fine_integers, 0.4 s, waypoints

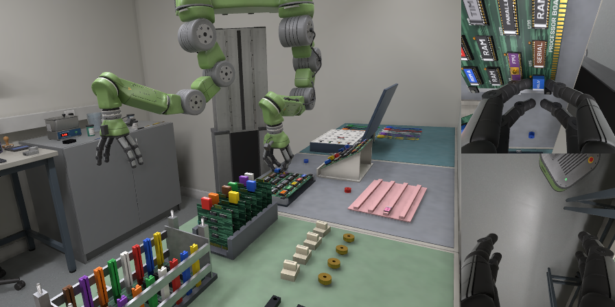R 228 -519 140, 0 0 -100, 57 82 0, 126, tips 18 -74 147, 18 74 147, -18 74 147, -18 -74 147. L 218 63 45, -14 15 -98, -72 -69 0, 20, tips 18 18 146, 18 -18 146, -18 -11 144, -18 12 144. Base. Camera 1348 -353 425, -95 19 -26, 21 98 -6
22754,-51899,14035,-9398,-29938,-16,12610,1842,-7384,14667,1842,7367,14673,-1842,7367,14672,-1842,-7366,14673,21761,6295,4548,-28052,11926,2943,2025,1849,1806,14579,1842,-1819,14572,-1842,-1112,14417,-1842,1163,14402,0,0,0

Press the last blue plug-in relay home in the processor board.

22748,-51893,14038,-9396,-29933,0,12610,1842,-7381,14669,1842,7362,14675,-1842,7362,14675,-1842,-7362,14675,21717,6334,5984,-28051,11927,2948,1636,1849,1522,14728,1842,-1516,14700,-1842,-1441,14635,-1842,1371,14683,1,-6,1
